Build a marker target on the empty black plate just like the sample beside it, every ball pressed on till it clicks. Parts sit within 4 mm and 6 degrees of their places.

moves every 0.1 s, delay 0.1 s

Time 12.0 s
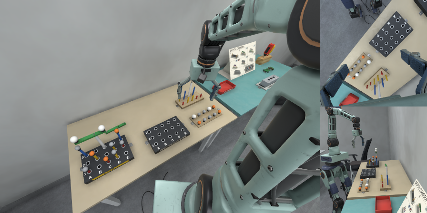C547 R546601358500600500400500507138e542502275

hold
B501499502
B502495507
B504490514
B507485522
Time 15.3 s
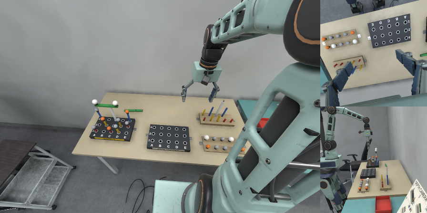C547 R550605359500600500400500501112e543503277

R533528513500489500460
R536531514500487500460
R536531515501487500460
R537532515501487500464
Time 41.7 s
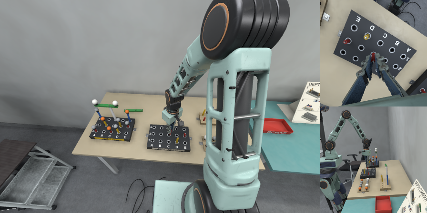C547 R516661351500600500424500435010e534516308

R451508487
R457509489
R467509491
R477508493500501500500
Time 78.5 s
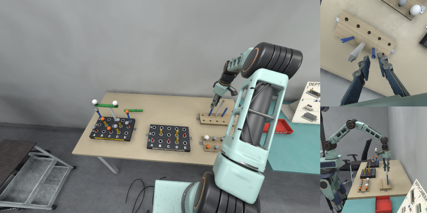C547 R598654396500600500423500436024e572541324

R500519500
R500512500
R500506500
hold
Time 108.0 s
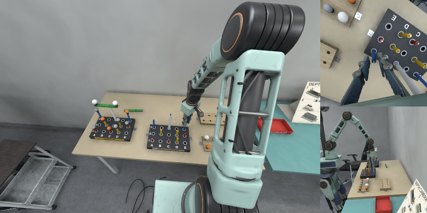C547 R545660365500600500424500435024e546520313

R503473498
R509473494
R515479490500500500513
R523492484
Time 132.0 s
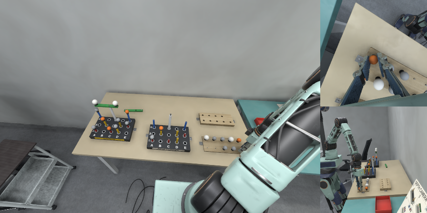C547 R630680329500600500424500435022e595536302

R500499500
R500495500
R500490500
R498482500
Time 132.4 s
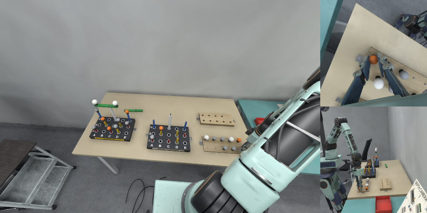C547 R630679329500600500424500435022e594535301

R494476500
R486473502
R477473503
R466479504
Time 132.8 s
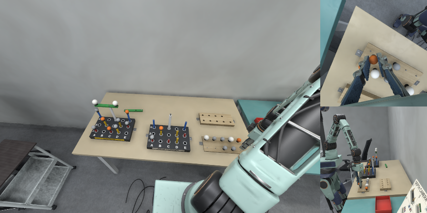C547 R626669330500600500424500435022e589528298

R458485504
R453490504
R449492505
R448493506
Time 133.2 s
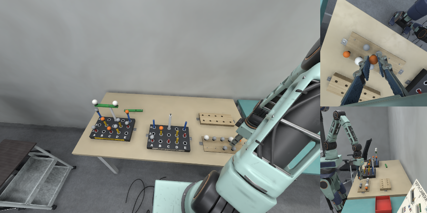C547 R607662332500600500424500436022e577519297

R448493505
R448493505
R447493505
R447493506
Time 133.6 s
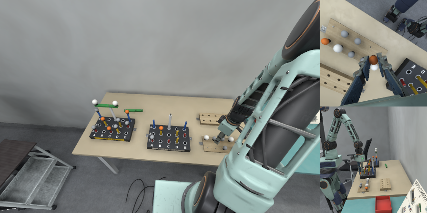C547 R584659334500600500424500435022e563514297

R449493506
R448493506
R448493505
R448493505
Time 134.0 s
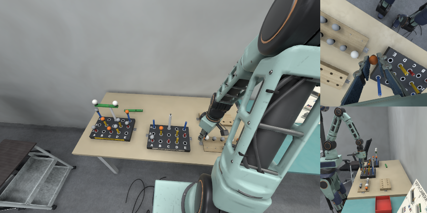C547 R561656337500600500424500436022e551510296

R447493505500500500500
R448495506
R449497506
R451501505
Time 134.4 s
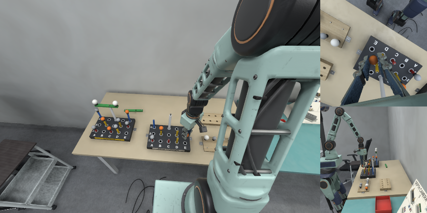C547 R538653339501600500424501436022e540508294

R455506505
R464513504
R473518503
R484518502
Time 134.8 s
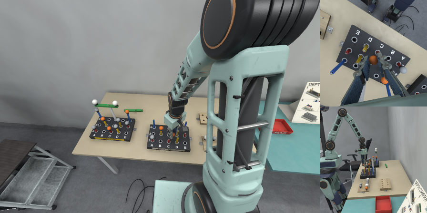C547 R520657341501600500424500436022e531511298

R492517501
R498513500
R500508500
hold
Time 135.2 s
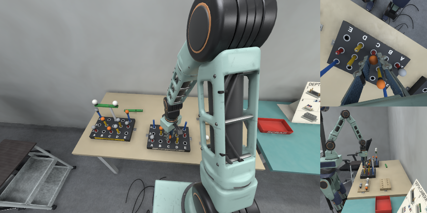C547 R517664342500600500424500436022e527515305

R500501500
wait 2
R500502500
R500505499
R500505499
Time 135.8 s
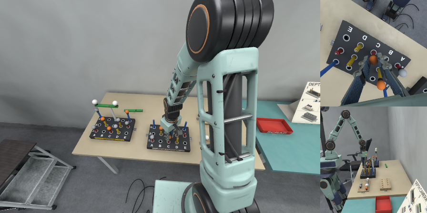C547 R517665342500600500424500436022e527515306

R500504500
R500504500
R500504500
R501503500
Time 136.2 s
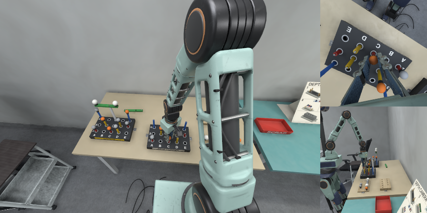C547 R517667342500600500424500436022e527517308

hold
R500500500
hold
hold
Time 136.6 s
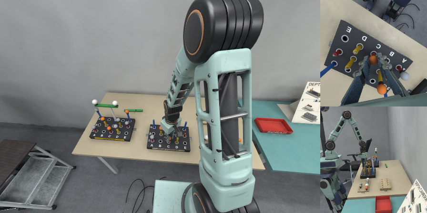C547 R517668342500600500424500436022e527517308

R500503500
R500505500
R500506500
R501506500
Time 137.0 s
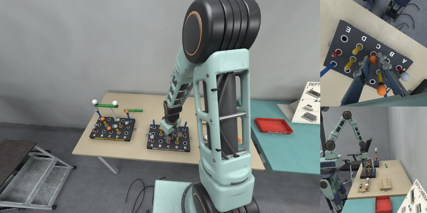C547 R517668342500600500424500435022e526518309

R501507500
R500508499
R500507499
hold
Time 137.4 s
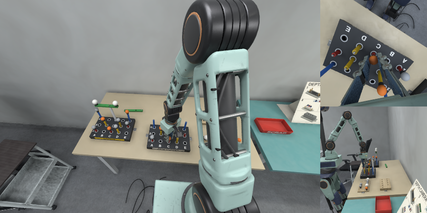C547 R517669342500600500424500436022e526518310

hold
R501503499
R501500499500500500516
hold
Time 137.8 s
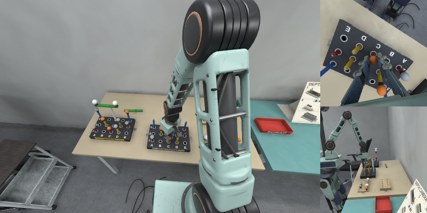C547 R517669342500600500424500435022e526518309

R500499500
hold
hold
R500496501
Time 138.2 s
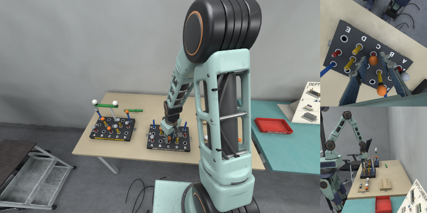C547 R517668341500600500424500435038e527518309

R500490500e498494491
R500482500e500489483
R502476499
R508472499
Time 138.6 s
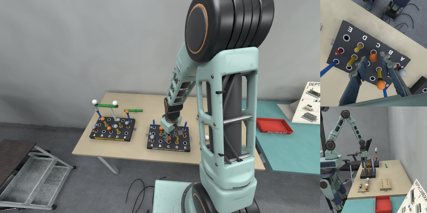C547 R517663342500600501424500435038e527515305

R515474498
R524481497
R532491496
R541501496
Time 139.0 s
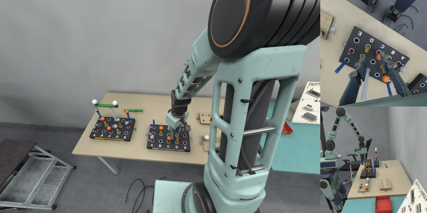C547 R525653341500600501424500435038e532509295

R547507495
R550510495
R550511495
R549511494
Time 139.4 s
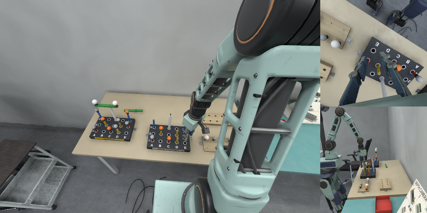C547 R546656338499600500424500435038e541509295

R551511494
R551510495
R550510495
R549511494
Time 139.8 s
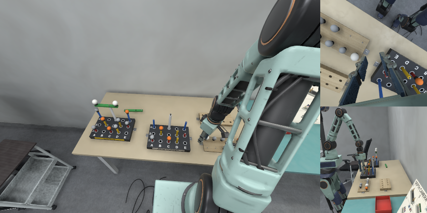C547 R568660336499600500424500435038e553512298

R549511494
R549511495
R547510495
R541511495
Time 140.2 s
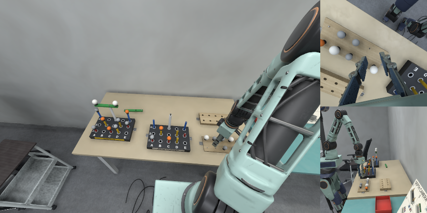C547 R590665333499600500424500435038e567516300

R534511496
R525510498
R516508499
R507506499
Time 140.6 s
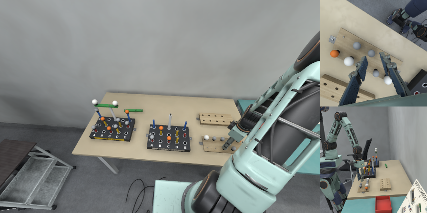C547 R603670332499600500424500435038e577522300

R503504500
hold
hold
hold
R499506500
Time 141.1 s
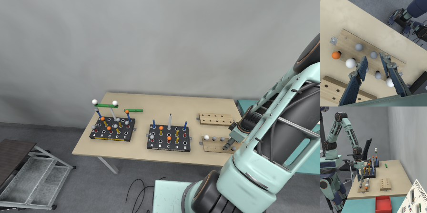C547 R605671332500600500424500436038e579523301

R499512501
R500516502
R500518501
R500515500
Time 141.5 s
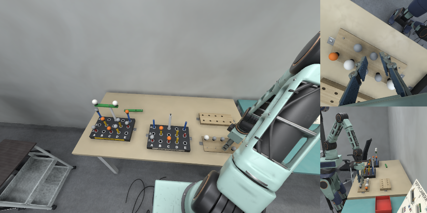C547 R604676332500600500424500436038e581526304

R500511500
hold
hold
hold
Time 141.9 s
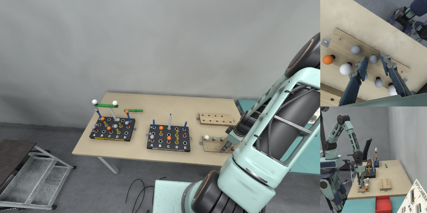C547 R604680332500600500424500436038e583529306

R500500500500500500462
hold
hold
hold
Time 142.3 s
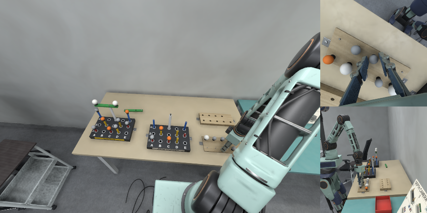C547 R604680332500600500424500436028e583529306

hold
hold
R500498500
R500494500
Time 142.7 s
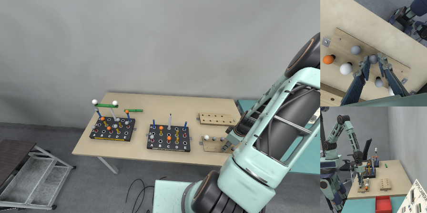C547 R604680332500600500424500436022e583529306

R496489501
R491484501
R483481502
R474479503
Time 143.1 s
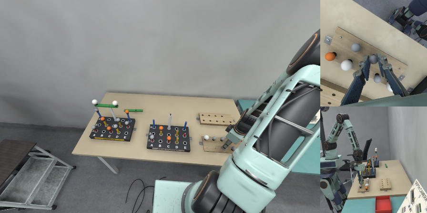C547 R602676332500600500424500435022e580526304

R465481504
R457484505e466485500
R452487505
R452488505
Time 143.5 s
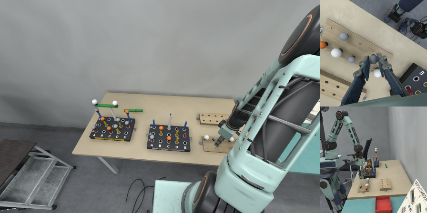C547 R588668334500600500424501436022e567518303

R451488506
R450488506
R449489505
R450489505
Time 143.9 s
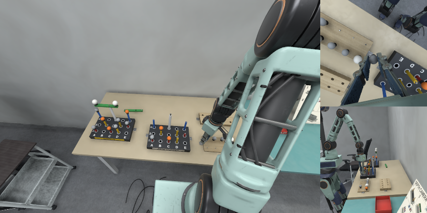C547 R566662337501600500424501436022e552513301

R452489506
R453489506
R455491505
R461494505
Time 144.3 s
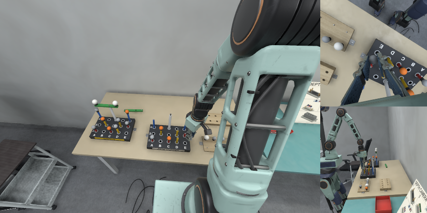C547 R544657339500600500424500436022e540510298

R471498503
R480501502
R489502501
R495503501
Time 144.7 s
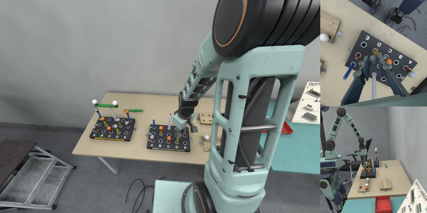C547 R531656340500600500424500436022e534510297

hold
hold
hold
R500502500
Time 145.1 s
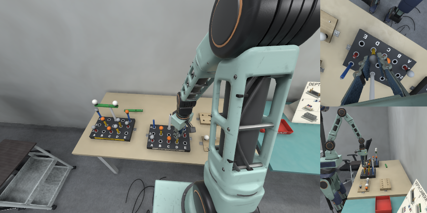C547 R530657341500600500424500436022e534510298

R501503500
R501504500
R500504500
R500504500
